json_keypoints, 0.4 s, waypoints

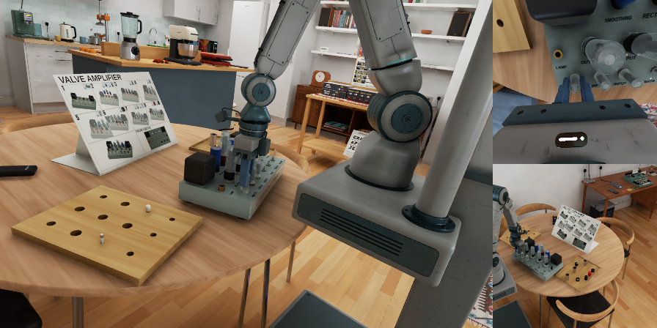R 313 212 824, 0 0 -100, 33 -94 0, 19. Base. Camera -99 772 1128, 56 -75 -35, -77 -63 13
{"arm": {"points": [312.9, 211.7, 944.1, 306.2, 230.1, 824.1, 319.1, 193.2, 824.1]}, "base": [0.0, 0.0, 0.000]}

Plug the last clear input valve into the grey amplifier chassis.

{"arm": {"points": [313.5, 212.0, 944.1, 304.3, 235.5, 824.1, 320.8, 188.1, 824.0]}, "base": [0.2, 0.0, 0.000]}
